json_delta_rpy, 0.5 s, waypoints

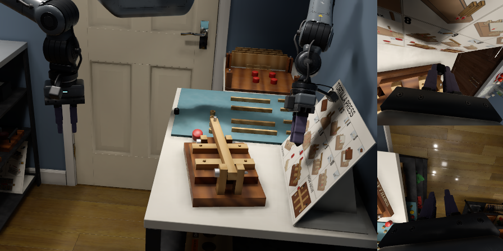R 400 -330 204, 0 0 -100, -17 -99 0, 24. L 569 264 167, 36 -25 -90, 84 -34 43, 19. Base. Camera 1498 -471 759, -82 36 -45, 38 93 5

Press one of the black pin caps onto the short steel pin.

{"right": {"position": {"x": -0.2, "y": 0.2, "z": -0.3}}, "left": {"position": {"x": 3.0, "y": -13.2, "z": -5.1}, "rotation": {"roll": 3.6, "pitch": -1.5, "yaw": -21.2}, "grip": 0.00}}
